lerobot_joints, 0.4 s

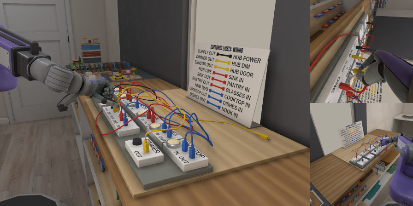R joints 68 77 48 66 -79 -165, 433 -443 940, 74 -35 -58, 46 89 5, 0, tips 15 41 122, 16 62 122, 7 33 70, -8 29 64, -17 31 57. Torso joints 686. Base. Camera 98 -1245 1212, 51 81 -30, 84 -54 -1
{"j1.pos": 68.0, "j2.pos": 76.5, "j3.pos": 47.8, "j4.pos": 65.9, "j5.pos": -79.3, "j6.pos": -164.5, "grip.pos": 0, "thumb_x.pos": 15.3, "thumb_y.pos": 40.5, "thumb_z.pos": 121.8, "index_x.pos": 16.2, "index_y.pos": 62.2, "index_z.pos": 122.3, "middle_x.pos": 6.9, "middle_y.pos": 32.9, "middle_z.pos": 70.4, "ring_x.pos": -7.9, "ring_y.pos": 28.5, "ring_z.pos": 64.2, "little_x.pos": -17.0, "little_y.pos": 31.0, "little_z.pos": 56.6, "t1.pos": 686.5, "forward.pos": 0.0, "left.pos": 0.0, "turn_left.pos": 0.0}

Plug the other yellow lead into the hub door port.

{"j1.pos": 68.0, "j2.pos": 76.4, "j3.pos": 49.4, "j4.pos": 65.5, "j5.pos": -79.4, "j6.pos": -164.2, "grip.pos": 0, "thumb_x.pos": 16.3, "thumb_y.pos": 46.4, "thumb_z.pos": 119.9, "index_x.pos": 16.3, "index_y.pos": 57.1, "index_z.pos": 121.3, "middle_x.pos": 6.9, "middle_y.pos": 32.8, "middle_z.pos": 70.1, "ring_x.pos": -8.2, "ring_y.pos": 28.7, "ring_z.pos": 62.3, "little_x.pos": -15.8, "little_y.pos": 31.2, "little_z.pos": 57.0, "t1.pos": 686.5, "forward.pos": 0.1, "left.pos": 0.1, "turn_left.pos": 0.0}
